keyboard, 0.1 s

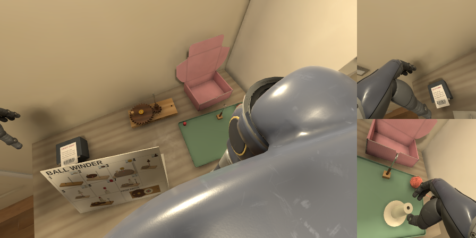R 369 655 314, 0 100 0, 6 0 100, 42, tips 15 18 124, 24 75 125, 6 75 125, -10 41 66, -22 39 59. L -501 405 177, 0 100 0, 55 0 -84, 96, tips 15 12 123, 21 -106 124, 4 -106 125, -13 -107 122, -28 -104 102. Base. Head -33 62. Camera 795, 0 88 47, 100 0 0

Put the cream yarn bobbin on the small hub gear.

R> f12 s1 x1
